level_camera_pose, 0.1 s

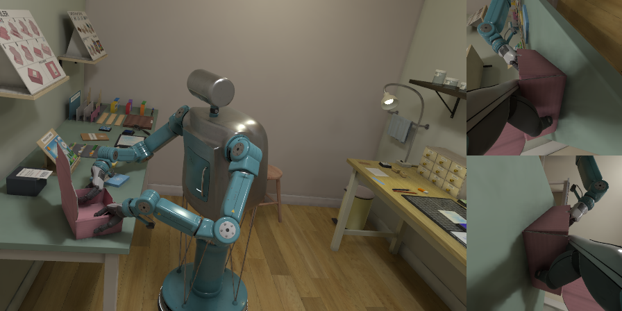R -494 740 1276, -60 66 -45, 57 -3 -82, 3, tips 16 39 123, 17 57 123, 4 58 124. L -367 741 1090, -62 66 -42, 57 2 -82, 5, tips 13 -37 122, 21 -57 123, 4 -58 123. Base. Camera 1570, 5 34 94, 99 -16 0
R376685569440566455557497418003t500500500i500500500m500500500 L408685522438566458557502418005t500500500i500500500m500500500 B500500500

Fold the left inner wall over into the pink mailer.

R376686569440564453558496419001t502530484i502483492m501490495 L408689523430564468548509413000t506473487i499513494m500505497
